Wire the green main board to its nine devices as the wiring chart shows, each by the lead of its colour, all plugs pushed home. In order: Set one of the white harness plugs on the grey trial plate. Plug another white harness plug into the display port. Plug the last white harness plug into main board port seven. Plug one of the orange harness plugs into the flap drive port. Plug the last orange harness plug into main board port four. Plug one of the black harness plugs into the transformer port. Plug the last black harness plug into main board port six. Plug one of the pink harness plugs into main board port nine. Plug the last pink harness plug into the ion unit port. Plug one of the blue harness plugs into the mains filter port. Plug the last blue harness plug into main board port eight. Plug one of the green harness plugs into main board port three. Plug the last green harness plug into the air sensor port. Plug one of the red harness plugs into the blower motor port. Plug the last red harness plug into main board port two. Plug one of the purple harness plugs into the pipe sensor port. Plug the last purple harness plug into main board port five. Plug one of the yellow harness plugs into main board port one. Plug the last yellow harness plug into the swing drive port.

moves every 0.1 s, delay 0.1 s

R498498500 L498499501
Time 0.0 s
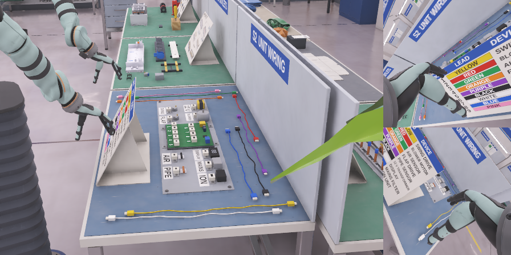C524 R427647563500600500590500544081t513490603i518589604m503590605e384545512 L420639670500600500410500456081t513510603i518411604m503411605e363543699

R499496501
R500493501500500499500 L499498500
R506486504503499496500 L499498500
R515479509507498491500
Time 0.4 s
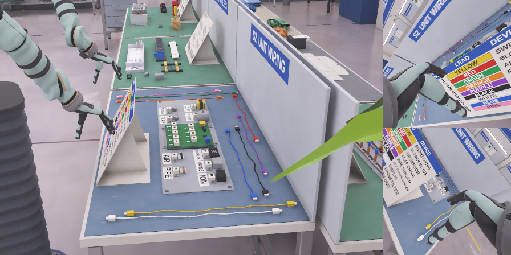C524 R428645563501600501589499545081t513490603i518589604m503590605e383545513 L420639670500600500410500456081t513510603i518411604m503411605e363543699

R523478515510498487500
R529482521512499487500
R534486524512500489500
R536489527512500491500
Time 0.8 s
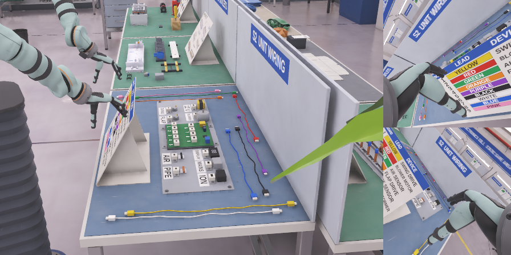C524 R440637571517597516587477545081t513490603i518589604m503590605e380551507 L420639671500600500410500456081t513510603i518411604m503411605e363543699

R539493531512499494500
R542495533512497496500
R539496529511496498500
R530497520509496499500
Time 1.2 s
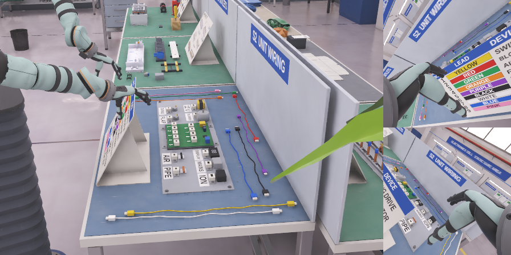C524 R456635583523592532584464542081t513490603i518589604m503590605e385574506 L420639670500600500410500456081t513510603i518411604m503411605e363543699

R518498511506497499500
hold
hold
R498498499
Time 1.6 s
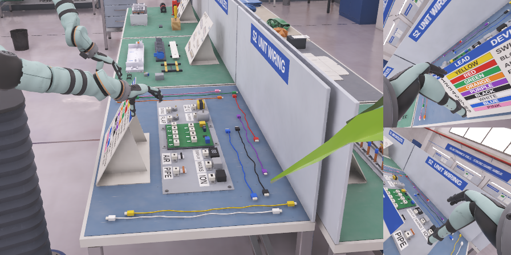C524 R465635589522589541581460542081t513490603i518589604m503590605e390579510 L421639671500600500410500456081t513510603i518411604m503411605e363543699

hold
hold
hold
R498498501
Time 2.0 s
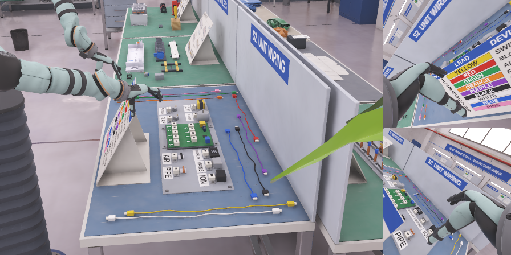C524 R465635589522588541581460542081t513490603i518589604m503590605e390579510 L420639670500600500410500456081t513510603i518411604m503411605e363543699

R497497501
R497496501
hold
hold
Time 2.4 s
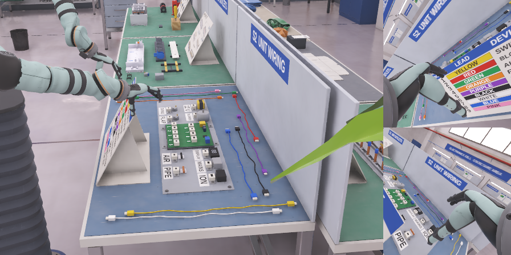C524 R465634589522588541581460542081t513490603i518589604m503590605e390579510 L420639670500600500410500456081t513510603i518411604m503411605e363543699

hold
hold
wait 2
Re502497501 Le499501500
hold
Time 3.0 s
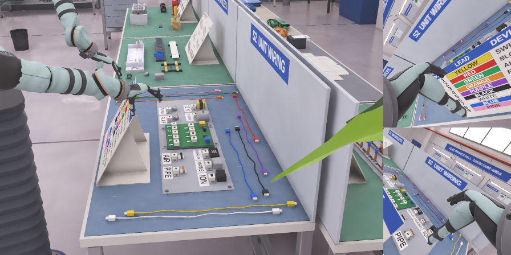C524 R465634589522588541581460542081t513490603i518589604m503590605e390579510 L420639670500600500410500456081t513510603i518411604m503411605e363543699

Re501500500 L498498501e498502500
Re501500500 Le497502500
R498498501
Re500500500 Le497503501
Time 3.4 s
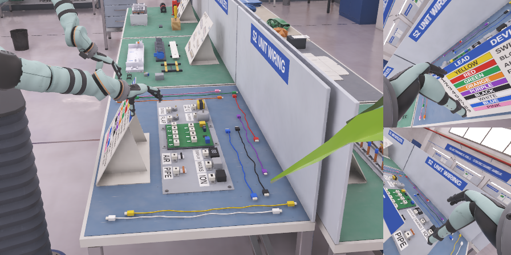C524 R465634589522588541581460542081t513490603i518589604m503590605e391578510 L420639670500600500410500456081t513510603i518411604m503411605e362543700

Re500500500 Le497503501
Re500502500 L498499500e497505501
Re500500500 Le496503500
R498497500e500501500 Le496505501
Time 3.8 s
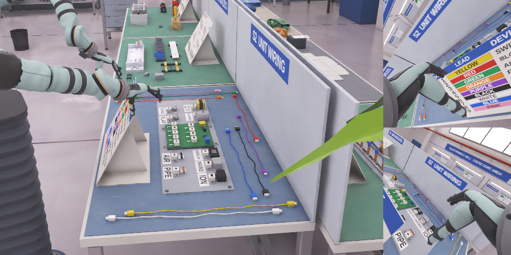C524 R465634589522589541581460542081t513490603i518589604m503590605e391579510 L420638670500600500410500456081t513510603i518411604m503411605e361545700

Re499501501 Le495506501
Re499500501 Le495506501
Re499502501 Le495507502
Re498501501 Le495506502
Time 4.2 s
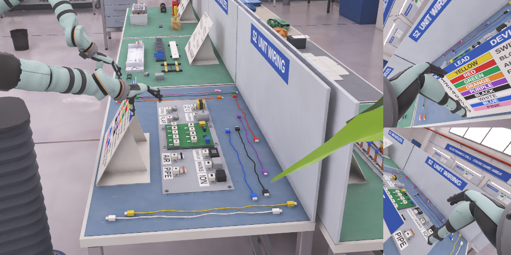C524 R465634589523589541581460542081t513490603i518589604m503590605e390579510 L420639670500600500410500456081t513510603i518411604m503411605e358547701

Re498502502 Le495507502
Re497503502 L499497501e495508502
Re497504502 Le495508502
Re497505502 Le495508502
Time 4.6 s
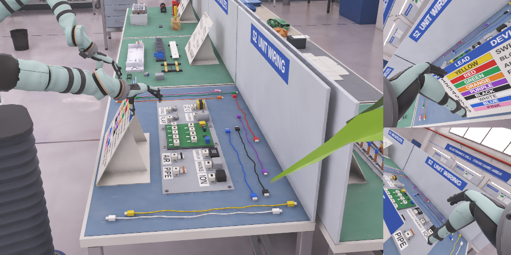C524 R465634589522588541581460542081t513490603i518589604m503590605e389580511 L420638670500600500410500456081t513510603i518411604m503411605e356550702

Re496506502 Le495509502
Re496508502 Le495510503
Re495508502 Le495511503
Re495508502 Le495511503
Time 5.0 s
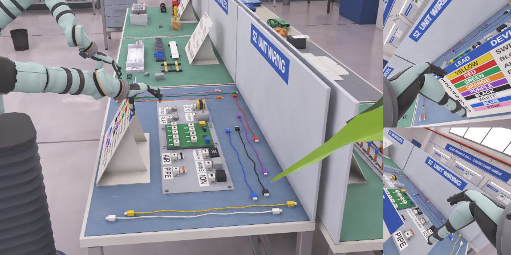C524 R465634589523588541581460542081t513490603i518589604m503590605e387582512 L420638670500600500410500456081t513510603i518411604m503411605e353553703

R498498501e495509503 Le496512503
Re495509503 Le496512504
Re495508504 Le496512504
Re495508504 Le496512503
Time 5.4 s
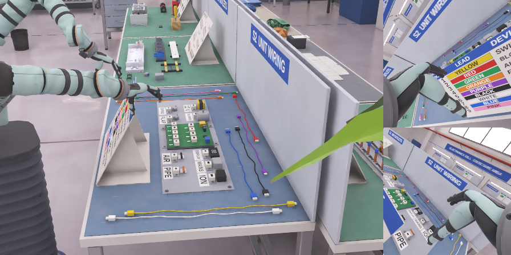C524 R465633589523588541581460542081t513490603i518589604m503590605e384585513 L420638670500600500410500456081t513510603i518411604m503411605e351558705

Re495510504 Le497513503
Re495512504 Le497514504
Re496514503 Le497515504
Re496516503 L498499500e497515504
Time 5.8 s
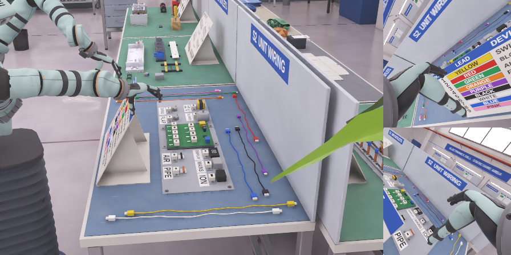C524 R465633589523588541581460542081t513490603i518589604m503590605e381589515 L420638670500600500410500456081t513510603i518411604m503411605e349564707

Re496518502 Le497515504
Re497519502 Le498516504
Re498520502 Le498516504
Re498520503 Le499516503
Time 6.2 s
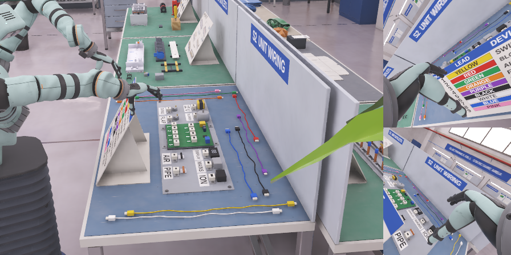C524 R465633589523588541581460542081t513490603i518589604m503590605e379596516 L420638670500600500410500456081t513510603i518411604m503411605e347570709

Re499521503 Le499517503
Re499522503 Le499518503
Re500521503 Le500518503
Re501519503 L499499501e501516503
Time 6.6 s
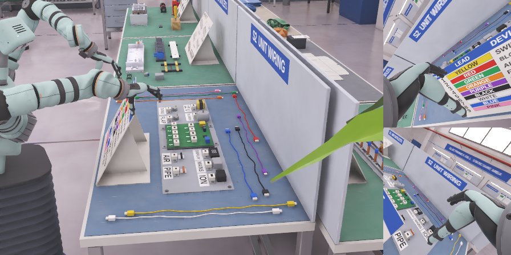C524 R465634589523588541581460542081t513490603i518589604m503590605e377605517 L420638670500600500410500456081t513510603i518411604m503411605e345577711

R498499501e502516503 Le501513502
Re502514503 L498500500e502512501
R499500500e503512503 Le502512501
Re503511503 L499500501e502511501
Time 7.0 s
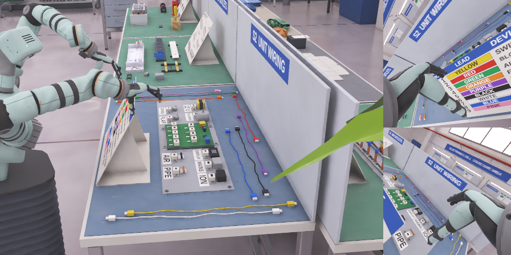C524 R465633589523588541581460542081t513490603i518589604m503590605e377612518 L420638670500600500410500456081t513510603i518411604m503411605e345583712

Le502509501
hold
Re504507501 Le503507501
R498500500 L498500500
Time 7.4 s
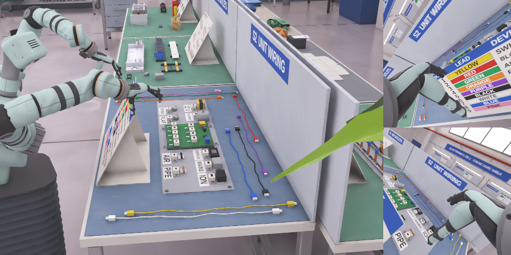C524 R465633589523588541581460542081t513490603i518589604m503590605e377616519 L420638671500600500410500456081t513510603i518411604m503411605e345586712

hold
hold
hold
hold
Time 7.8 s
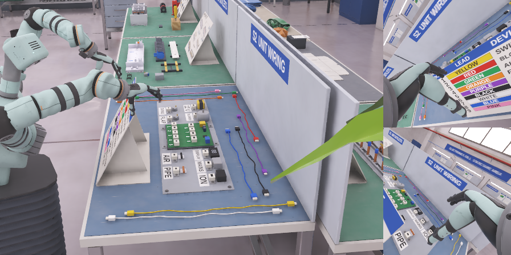C524 R465634589523588541581460542081t513490603i518589604m503590605e377617519 L420638670500600500410500456081t513510603i518411604m503411605e345587712

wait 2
Rm500498500
Ri498500500m500483498
Ri496500500m500460486
Ri496500500m501452466
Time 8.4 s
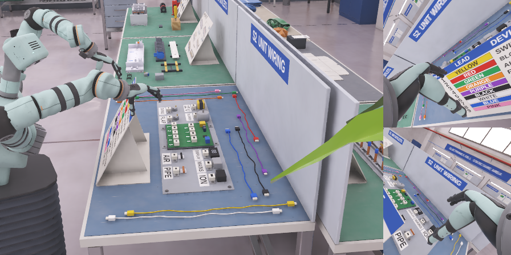C524 R465634589523588541581460542081t513490603i518589604m503588605e377617519 L420639670500600500410500456081t513510603i518411604m503411605e345587712

Ri497500500m502465461
Rm502485471
hold
Rm500499495
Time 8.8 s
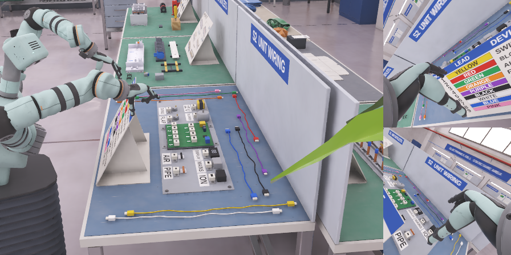C524 R465634589523588541581460542061t513490603i514589604m505538571e377617519 L420639670500600500410500456081t513510603i518411604m503411605e345587712

Rm500500498
Re507509498
Re512517494
Re514520492
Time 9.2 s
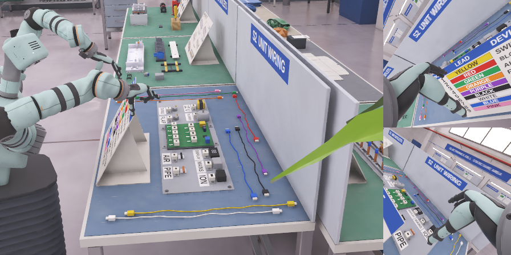C524 R465634589523588541581460542061t513489603i513589604m505537562e378619519 L420639670500600500410500456081t513510603i518411604m503411605e345588712

Re515519492
Re515519494
Re514517496
Re514516497
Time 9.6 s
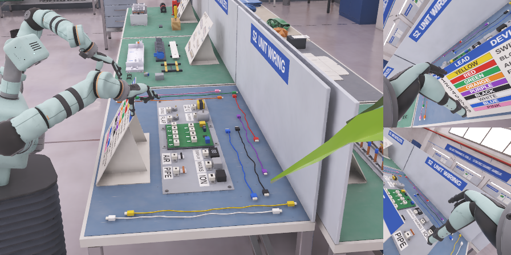C524 R465634589523588541581460542061t513489603i513589604m505537562e383627515 L420639670500600500410500456081t513510603i518411604m503411605e345588712

Re513515497
Rt500501500i500499500e512514498
R500502497499503503500t500506501i500494501
R501507494499508508500t500512501i500489501
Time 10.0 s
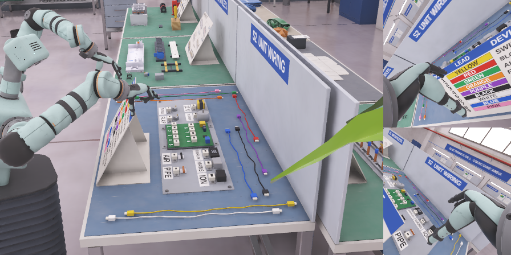C524 R465634589523588541581460542061t513490603i513588604m505537562e387634514 L420639670500600500410500456081t513510603i518411604m503411605e345588712

R502514491500515514500t500515501i500485501
R502520488502520518500t500513500i500486500e504497502
R500524488503521520500t500512500i500487500
R498525490504522520500t500513500i500488500
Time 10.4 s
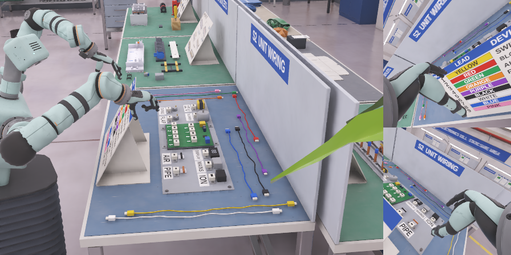C524 R466641585513591538594477523038t513504605i513573605m505537562e388633515 L420639671500600500410500456081t513510603i518411604m503411605e345588712

R496527493505522520500t500504500i500498500
R495528494506521520500t501512499i501489499m500500499
R493528495507521520500t499500500i500497500m500500501
R491528495507521521500t500503500i500496500
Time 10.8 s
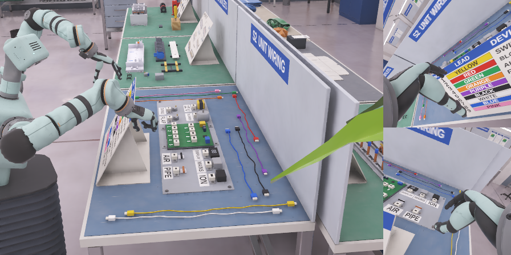C524 R465653581498590544599507491024t513514604i513564605m505537562e388631515 L420639670500600500410500456081t513510603i518411604m503411605e345588712

R489529495506520522500t500503500i500497500m500500501
R488530495505519522500t501518496i501484496m500500498
R487530494504519523500t500502500i499500500m500500499
R486529493502518524500e511502503
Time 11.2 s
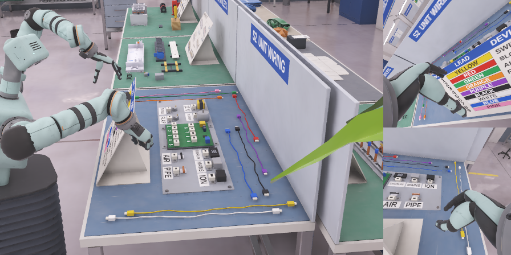C524 R460667579485582555584540464013t513521604i514555605m505537562e389629516 L420639670500600500410500456081t513510603i518411604m503411605e345588712

R486528491499517525500m500500501
R486528489497516525500
R486527487493514525500
R487525485489512525500
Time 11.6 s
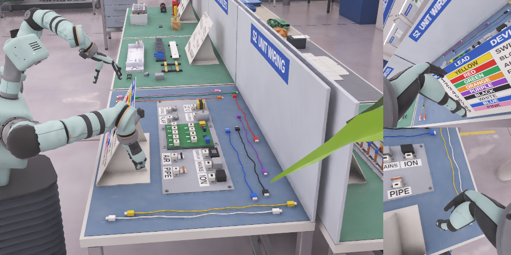C524 R454680575471573562551566445016t513520604i513559605m505537562e393630517 L420639670500600500410500456081t513510603i518411604m503411605e345588712

R489522482485510524500
R491520480482508522500
R493517479479506520500
R495514478477504518500
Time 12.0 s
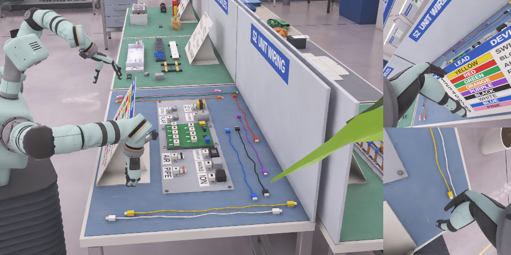C524 R449691567454571553516565426016t513519604i513559605m505537562e402632521 L420639670500600500410500456081t513510603i518411604m503411605e345588712

R497511482479501513500
R498508487483499508500e517505512
R498505489486499506500e514496513
R498503488484498506500e516491517
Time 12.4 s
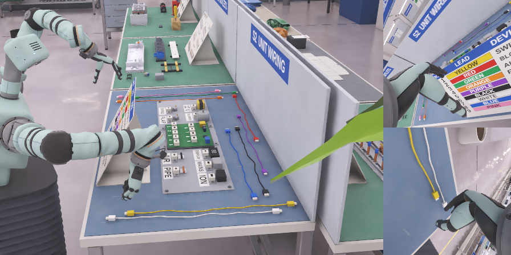C524 R448696559442573536501545411017t513519604i513559605m505537562e411637525 L420639670500600500410500456081t513510603i518411604m503411605e345588712

R499506483478497507500e520490521
R499509481475495507500e523489526
R498512485479495505500e520493523
R497512489486496503500e515499517
